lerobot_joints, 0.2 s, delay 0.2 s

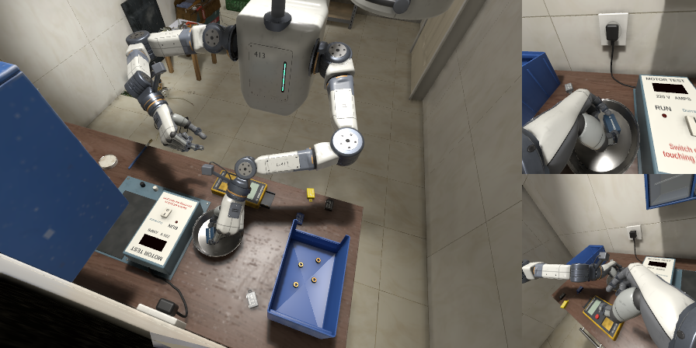R joints 32 78 -30 123 -64 42 -152, 378 -112 210, -22 79 -57, 96 27 0, 14, tips 15 27 124, 15 67 125, 6 44 74, -10 40 66, -21 39 60. L joints 72 23 -93 90 28 -60 123, 558 -22 43, 23 -49 -84, -90 -44 1, 19, tips 14 -25 123, 15 -73 125, 6 -45 62, -10 -43 55, -22 -42 50. Torso joints 532. Camera 799 205 757, -55 -18 -81, -32 95 1
{"right_j1.pos": 31.6, "right_j2.pos": 78.0, "right_j3.pos": -30.5, "right_j4.pos": 122.7, "right_j5.pos": -63.6, "right_j6.pos": 41.7, "right_j7.pos": -151.6, "right_grip.pos": 14, "right_thumb_x.pos": 14.7, "right_thumb_y.pos": 26.8, "right_thumb_z.pos": 124.5, "right_index_x.pos": 14.7, "right_index_y.pos": 67.1, "right_index_z.pos": 125.5, "right_middle_x.pos": 6.3, "right_middle_y.pos": 43.6, "right_middle_z.pos": 74.0, "right_ring_x.pos": -10.0, "right_ring_y.pos": 40.0, "right_ring_z.pos": 66.0, "right_little_x.pos": -21.5, "right_little_y.pos": 39.2, "right_little_z.pos": 59.7, "left_j1.pos": 72.4, "left_j2.pos": 22.8, "left_j3.pos": -93.1, "left_j4.pos": 89.8, "left_j5.pos": 27.5, "left_j6.pos": -60.4, "left_j7.pos": 122.9, "left_grip.pos": 20, "left_thumb_x.pos": 14.0, "left_thumb_y.pos": -24.7, "left_thumb_z.pos": 123.4, "left_index_x.pos": 14.7, "left_index_y.pos": -72.7, "left_index_z.pos": 125.3, "left_middle_x.pos": 6.2, "left_middle_y.pos": -45.0, "left_middle_z.pos": 61.8, "left_ring_x.pos": -9.9, "left_ring_y.pos": -43.1, "left_ring_z.pos": 55.4, "left_little_x.pos": -22.0, "left_little_y.pos": -42.3, "left_little_z.pos": 49.9, "t1.pos": 531.9}

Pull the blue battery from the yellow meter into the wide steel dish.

{"right_j1.pos": 31.8, "right_j2.pos": 77.8, "right_j3.pos": -30.5, "right_j4.pos": 122.6, "right_j5.pos": -63.7, "right_j6.pos": 41.9, "right_j7.pos": -151.5, "right_grip.pos": 14, "right_thumb_x.pos": 14.1, "right_thumb_y.pos": 26.2, "right_thumb_z.pos": 124.3, "right_index_x.pos": 14.9, "right_index_y.pos": 66.9, "right_index_z.pos": 125.7, "right_middle_x.pos": 6.3, "right_middle_y.pos": 43.6, "right_middle_z.pos": 74.1, "right_ring_x.pos": -10.0, "right_ring_y.pos": 40.1, "right_ring_z.pos": 66.1, "right_little_x.pos": -21.1, "right_little_y.pos": 39.1, "right_little_z.pos": 59.0, "left_j1.pos": 70.8, "left_j2.pos": 22.3, "left_j3.pos": -93.3, "left_j4.pos": 88.2, "left_j5.pos": 25.9, "left_j6.pos": -59.3, "left_j7.pos": 123.3, "left_grip.pos": 19, "left_thumb_x.pos": 14.1, "left_thumb_y.pos": -23.0, "left_thumb_z.pos": 123.4, "left_index_x.pos": 15.0, "left_index_y.pos": -74.2, "left_index_z.pos": 125.1, "left_middle_x.pos": 6.2, "left_middle_y.pos": -45.0, "left_middle_z.pos": 61.9, "left_ring_x.pos": -10.0, "left_ring_y.pos": -43.1, "left_ring_z.pos": 55.5, "left_little_x.pos": -22.1, "left_little_y.pos": -42.3, "left_little_z.pos": 49.1, "t1.pos": 531.7}
